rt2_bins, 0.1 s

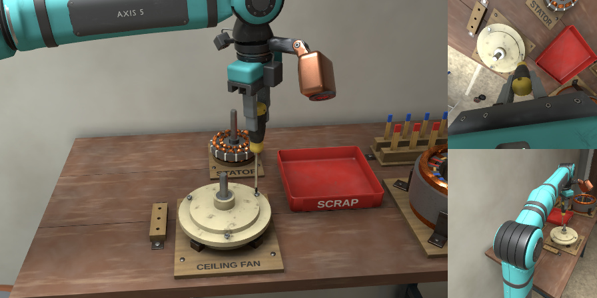R 671 329 233, 5 -1 -100, 30 95 0, 31. Camera 841 -394 639, -26 80 -53, 95 30 -3

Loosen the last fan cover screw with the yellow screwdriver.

0 128 128 128 128 128 86 205
